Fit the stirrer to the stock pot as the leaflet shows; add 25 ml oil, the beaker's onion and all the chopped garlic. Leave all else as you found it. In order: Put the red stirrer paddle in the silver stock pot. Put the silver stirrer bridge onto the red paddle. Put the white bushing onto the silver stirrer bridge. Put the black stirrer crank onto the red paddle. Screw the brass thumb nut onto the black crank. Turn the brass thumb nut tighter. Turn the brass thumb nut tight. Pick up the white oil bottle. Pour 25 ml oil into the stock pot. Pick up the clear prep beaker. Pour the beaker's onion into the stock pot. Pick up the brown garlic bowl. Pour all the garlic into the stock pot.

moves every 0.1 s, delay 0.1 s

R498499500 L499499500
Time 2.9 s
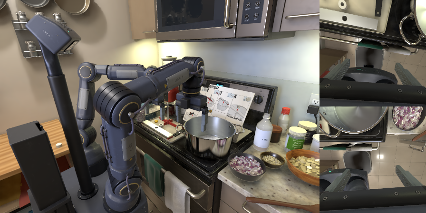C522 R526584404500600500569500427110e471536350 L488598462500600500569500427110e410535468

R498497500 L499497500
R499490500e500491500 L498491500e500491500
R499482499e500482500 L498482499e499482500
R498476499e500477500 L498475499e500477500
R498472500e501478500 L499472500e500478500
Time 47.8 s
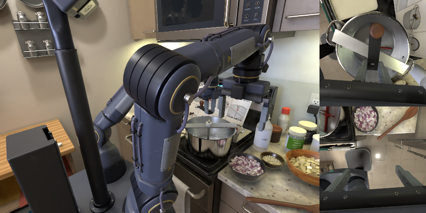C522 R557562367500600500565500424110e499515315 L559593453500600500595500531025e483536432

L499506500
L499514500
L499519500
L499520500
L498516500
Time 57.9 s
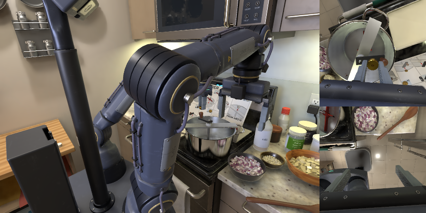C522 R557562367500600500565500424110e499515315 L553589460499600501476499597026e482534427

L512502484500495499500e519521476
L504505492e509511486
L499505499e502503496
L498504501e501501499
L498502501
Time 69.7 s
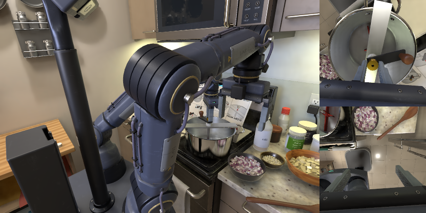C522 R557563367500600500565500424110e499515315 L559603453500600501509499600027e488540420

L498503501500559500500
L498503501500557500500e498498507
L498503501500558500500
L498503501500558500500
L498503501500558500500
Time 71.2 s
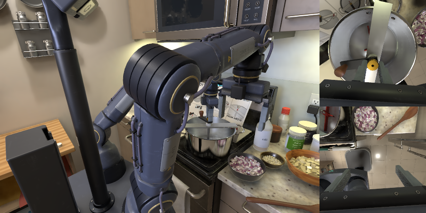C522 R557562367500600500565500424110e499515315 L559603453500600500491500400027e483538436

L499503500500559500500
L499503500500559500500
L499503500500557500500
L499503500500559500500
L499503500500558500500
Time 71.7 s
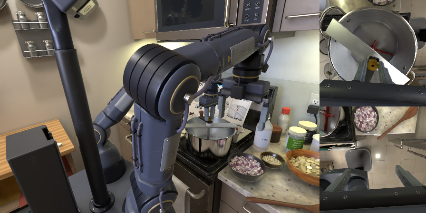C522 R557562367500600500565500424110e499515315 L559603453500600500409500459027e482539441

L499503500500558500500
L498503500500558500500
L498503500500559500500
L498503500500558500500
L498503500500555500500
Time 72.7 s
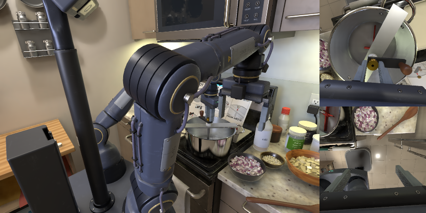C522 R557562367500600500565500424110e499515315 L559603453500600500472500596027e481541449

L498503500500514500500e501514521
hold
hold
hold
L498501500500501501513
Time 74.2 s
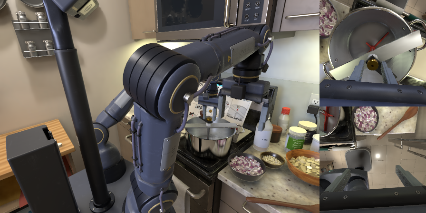C522 R557562367500600500565500424110e499515315 L559603453500600500412500548040e481543452

L499499500500443500500
L499499500500443500500
L498499500500443500500
L498499500500442500500
L498499500500444500500
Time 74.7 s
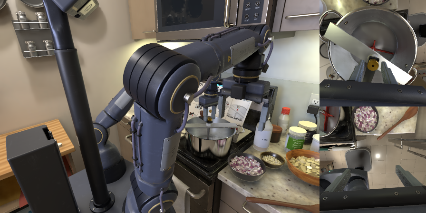C522 R557562367500600500565500424110e499515315 L559603454500600500415500448040e481541448

L499499500500443500500
L498500500500442500500
L498500500500442500500
L498499500500443500500
L499499500500443500500
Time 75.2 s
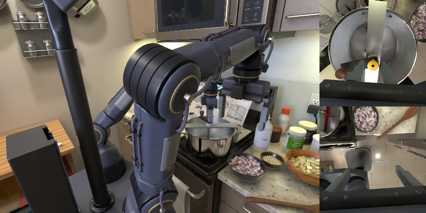C522 R557562367500600500565500424110e499515315 L559603453500600500503500400040e481539443

L499499500500443500500
L498499500500443500500
L498499500500444500500
L498500500500442500500
L499500500500442500500
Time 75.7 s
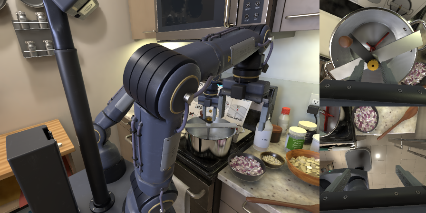C522 R557562367500600500565500424110e499515315 L559603453500600500588500453040e482537438

L499499500500443500500
L499499500500443500500
L498499500500442499500
L498499500500443499500
L498499500500443500500
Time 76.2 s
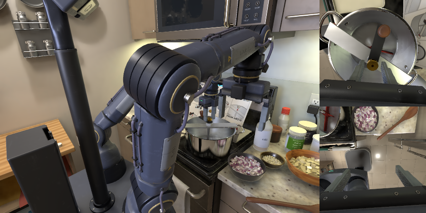C522 R557562367500600500565500424110e499515315 L559603453500600500585500553040e484537433

L499499500500442500500
L499500500500443500500
L499499499500446500500
L498499500500458500500
L498499500500474500500
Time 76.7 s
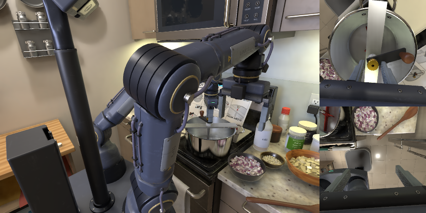C522 R557562367500600500565500424110e499515315 L559603453500600500500500600040e486538427

L498500501500482500500
L498501501500483500500e507508482
L498500500500485500500e512513470
L499498498501491500500
hold
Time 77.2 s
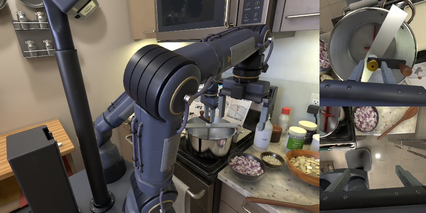C522 R557562367500600500565500424110e499515315 L559603453500600500468500595040e488541420

hold
hold
L499499501500500500460
hold
hold
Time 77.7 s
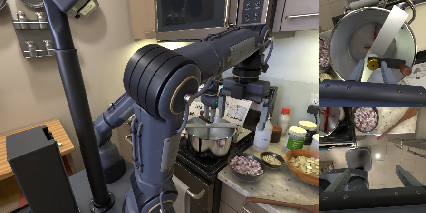C522 R557562367500600500565500424110e499515315 L559603453499600500467499594040e489541418

hold
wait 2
L498500500
L498501500
L498502500500504500500
L498503500499519500500
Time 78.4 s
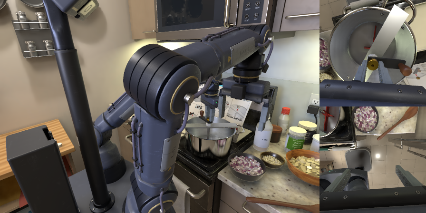C522 R557562367500600500565500424110e499515315 L559603453500600501467499594026e489541418

L498503500499536500500e499499503
L498503500500549500500
L498503500500555500500
L498503500500557500500
L498503500499557500500
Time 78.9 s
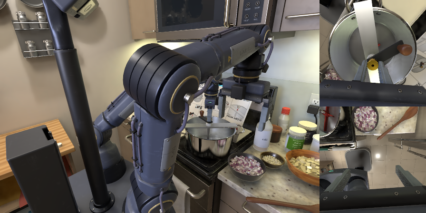C522 R557563366500600500565500424110e499515315 L559603453500600501542500591026e488540421

L498503500499557500500
L498503500500557500500
L498503501500558500500
L498503501500557500500
L498503501500557500500
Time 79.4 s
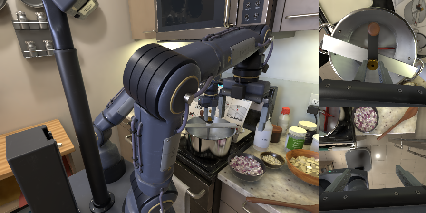C522 R557563366500600500565500424110e499515315 L559603453500600500600500510026e486538426

L499503501500558500500
L499503501500558500500e500502509
L499503501500558500500
L499503501500558500500
L499503501500557500500
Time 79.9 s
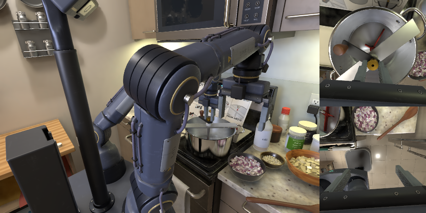C522 R557562367500600500565500424110e499515315 L559603453500600500558500419026e484537431

L499503500500558500500
L499503500500558500500
L499503500500559500500
L499503500500557500500
L499503500500558500500
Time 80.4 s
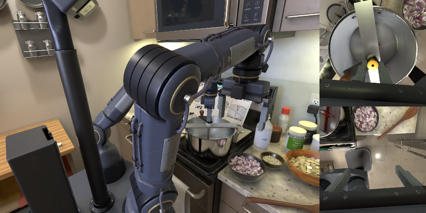C522 R557562367500600500565500424110e499515315 L559603453500600500458500409026e483538437

L499503500500558500500
L499503499500558500500
L499503499500558500500
L499503499500558500500e501503507
L499503499500557500500
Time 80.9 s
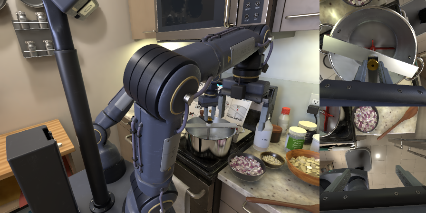C522 R557562367500600500565500424110e499515315 L559603454500600500400500491026e482539443

L498503499500558500500
L498503499500558500500
L498503499499559500500
L498503499499554501500
L498503499500539501500
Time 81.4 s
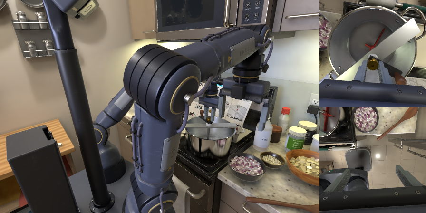C522 R557562367500600500565500424110e499515315 L559603453500600500442500581026e481540447

L498503500500525500500
L498503500500517500500
L498503500500515500500
L498504499500515501500e501508512
L498503500500513501500e502515521
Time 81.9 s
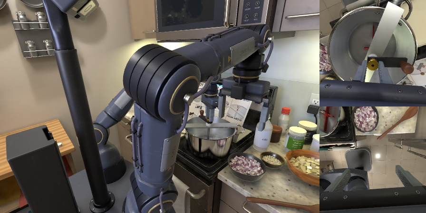C522 R557562367500600500565500424110e499515315 L559603453500600500480500598026e481541449

L498503500499508500500
hold
hold
L498501500500500501514
L498499500
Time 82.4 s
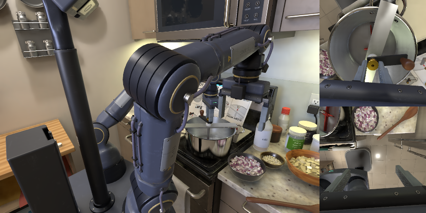C522 R557562367500600500565500424110e499515315 L559603453500600500489500599026e481545454

L498499500500500500500
R499500501500501500500 L498499500500497500500
R504502505501505502500 L498499500500483500500e500502501
R510506510503510505500 L499499499500466500500
R515509515504515508500 L499500500500453500500
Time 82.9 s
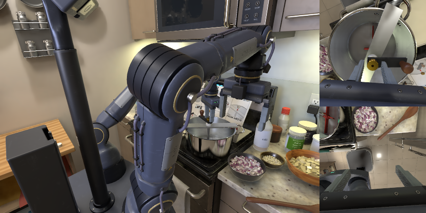C522 R558563368498600501561502421110e500515315 L559603453500600500473500596040e481545454

R519511519505518509500 L499499500500445500500
R521512520505519510500 L499499500500443500500
R521511521506520510500 L498499500500442500500
R521511521506520510500 L498499500500443500500
R521511522506520510500 L498499500500442500500
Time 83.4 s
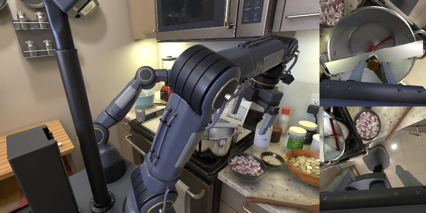C522 R569569379482597513530518406110e516517322 L559603453499600500404500529040e481543451

R521511521506520510500 L499499500501443500500
R521511521506520509500 L498499500501443500500
R521511521505520509500 L498499500500443500500
R521510522505519510500 L498499500500442500500
R522510522506519510500 L499500500500443500500
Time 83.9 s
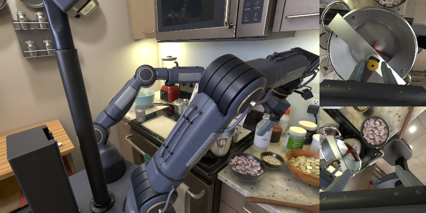C522 R580575390472591530490528405110e530522328 L559603453500600500427500431040e481540447

R523510522506520510500 L498500500500443500500
R522510521506520509500 L498499500500443500500
R522510521506520509500 L498499500500443500500
R523510521505520510500 L498499500500442500500
R523510521505520510500 L498500501500443500500
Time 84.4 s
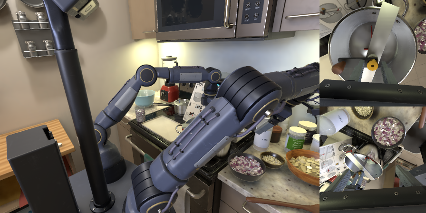C522 R593581402469581549451531419110e542528333 L559603453500600500524500403040e482538442

R524510522506520509500 L498500500500443500500
R524510521506520509500 L498499500500443500500
R524510521506520510500 L498499500500443500500
R524510521506520510500 L499499500500443500500
R524510521505520509500 L499499500500443500500
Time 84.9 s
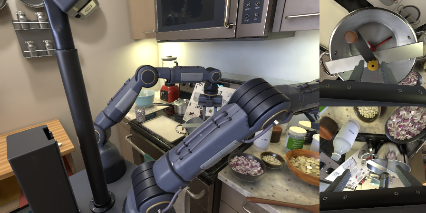C522 R606587414476571567420525445110e550536338 L559603453500600500596500473040e483537437

R524509520505519509500 L498499500500443500500
R524509521506520510500 L498499500500442500500
R525510520506520510500 L498500500500443500500
R525510520505520509500 L498499500501443500500
R525510520505520509500 L498499500501442500500
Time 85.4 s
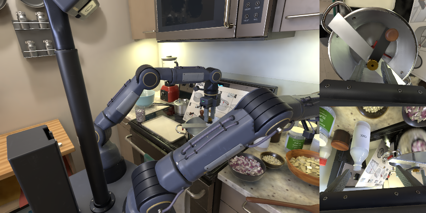C522 R620593426490561579403511480110e556543342 L559603453500600500571500570040e484537432

R520508516505516507500 L499499500500444500500
R515506513504513506500 L499500500500446499500
R508502507502508503500 L498499500500459500500
L498499500500474500500
L498500501500481500500
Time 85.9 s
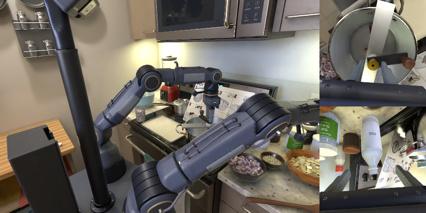C522 R628597433502556583400500503110e559547347 L559603453500600500490500599040e485538426

L498501500500483500500e509508481
L498500500500484500500e514515467
R499499500 L499498499501490500500
L499498500
Le502503499
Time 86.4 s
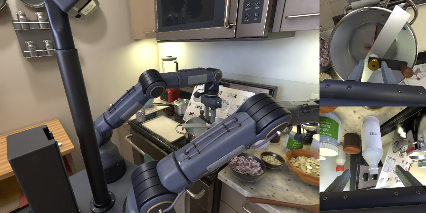C522 R628597432503556583400500503110e559547347 L560603453500600500465500594040e489541417

hold
R498499500
hold
hold
R497498500
hold
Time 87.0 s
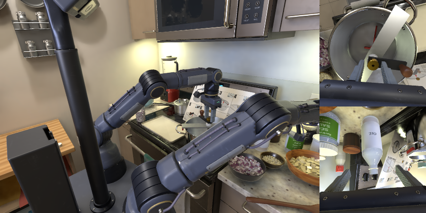C522 R628597433502556583400500503110e559547347 L559603453499600500465499594040e490542417

R497498500
hold
hold
L498499500500500499460
hold
hold
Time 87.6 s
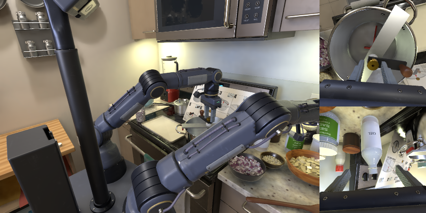C522 R628596433502556583400500503110e559547346 L559603453500600500465500594040e490542417

hold
hold
hold
R498500501
R499507507 L498501500
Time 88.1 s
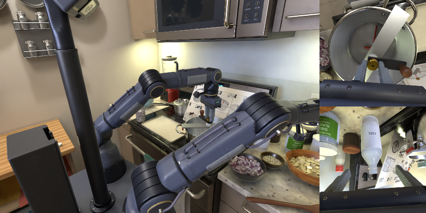C522 R628597433502556583400500503110e559547346 L559603453500600500465500594027e489541416

R499517514 L498502500500503500500
R500527520 L499503500500518500500
R501532524 L498503500500535500500
R501534526500500500500 L498503500500548500500
R500533525 L498503500500555501500
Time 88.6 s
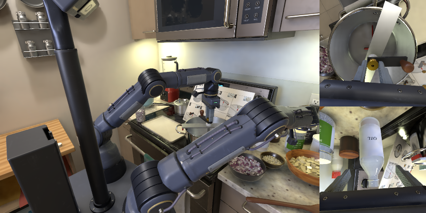C522 R628607440502556583400500503110e562553352 L559603453500600501490499599027e489541418

R500527521 L498503500500557501500
R500521516 L498503500499557500500
R499514512 L498503500499559500500e499500509
R499508507 L498503500500558500500
R499503503 L498503500500558500500
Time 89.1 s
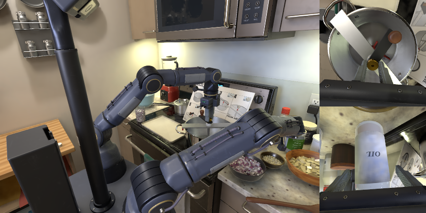C522 R628621451502556583400500503110e566563359 L559603453500600500580500560027e487538422

R499500501 L498503500500559500500
L498503500500559500500
L499503500500558501500
L499503501499559501500
L499503501499558500500
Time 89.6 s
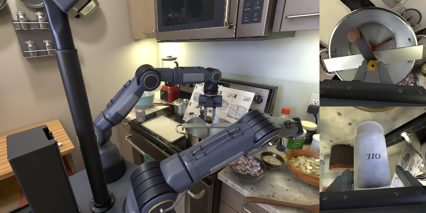C522 R628622452502556583400500503110e566564360 L559603453500600500591500459027e485537428

L499503501500560500500
L499503500500559500500
L499503501500559500500
L499503500499558500500
L499503500499558500500e500502509
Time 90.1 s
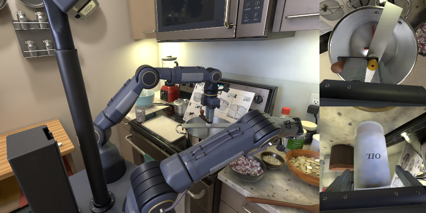C522 R628622452502556583400500503110e566564360 L559603453500600500509500400027e483537434

L499503500500559499500
L499503500500559499500
L499503500500558500500
L499504500500558500500
L499506500499559500500
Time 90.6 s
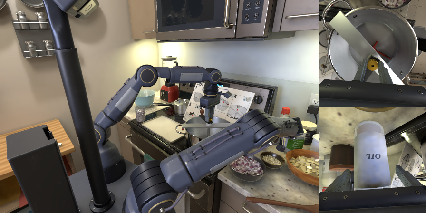C522 R628622452502556583400500503110e566564360 L559603453500600500418500443027e482537439

L499506500499559500500
L499506500500559500500
L499506500500559500500
L498506500500559500500
L498506500500558500500
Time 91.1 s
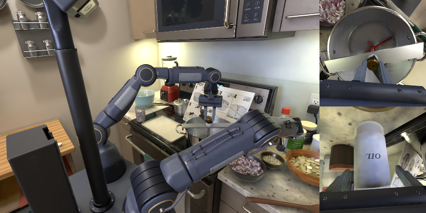C522 R628622452502556583400500503110e566564360 L559603453500600500411500545027e481539445

L498505500500556500500
L498504500500541500500
L498504500500525501500
L498504500500516501500
L498505499500515501500e502508507
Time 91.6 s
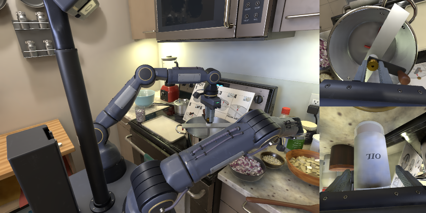C522 R628622452502556583400500503110e566564360 L559604453500600500470500595026e481541449

L498505499499515500500e502516521
L497505500499514501500e503527532
L498502502500510500500e504526529
L498499502500505500500
L499497501
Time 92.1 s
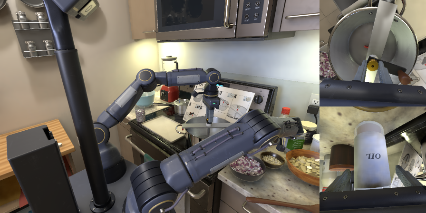C522 R628622452502556583400500503110e566564360 L559604453500600500493500600026e481548458

L498497500
hold
hold
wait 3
L499498500
hold
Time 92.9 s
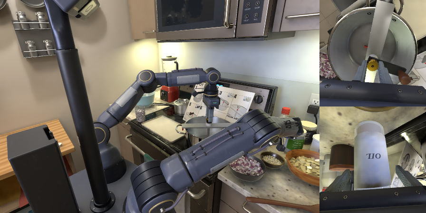C522 R628622452502556583400500503110e566564360 L559603453500600500495500600026e481549459

hold
hold
R499500501
R500501501
hold
hold
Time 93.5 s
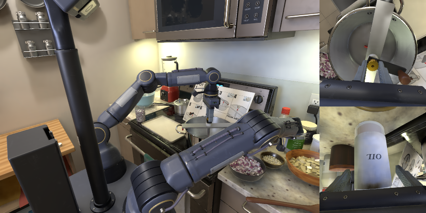C522 R629622452502556583400500503110e566565360 L559603453500600500495500600026e481549459

hold
R498499500500500500460 L498498500500500500540
R498499501500500500460 L498499500500500500540
R498499501500500500460 L498499499500500500540
R498499500 L498499500500500500540
L498498500500500499540
R498499500500500500460 L498499500500500499540
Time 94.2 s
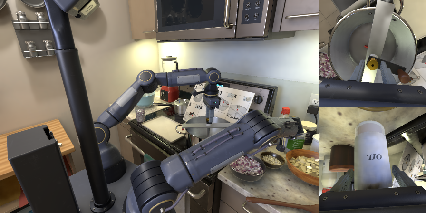C522 R629623452502556583400500503087e566565361 L559603453499600500495500600045e481549459

R498499500500500500460 L498500500500500500528
R499499500500500500460
R499499500500500500490
R499499500500500500490
R498499500500500500490
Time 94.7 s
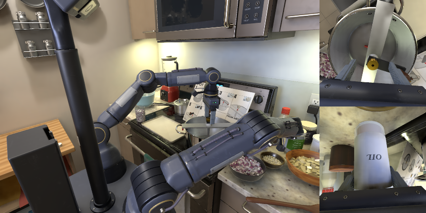C522 R629623452502556583400500503070e566565361 L559603453500600500495500600080e481549459

hold
L498493500e502505502
R499498500 L499482500e504507501
R499495500 L494474505500497500500e501503502
R498489500 L485472513500491501500
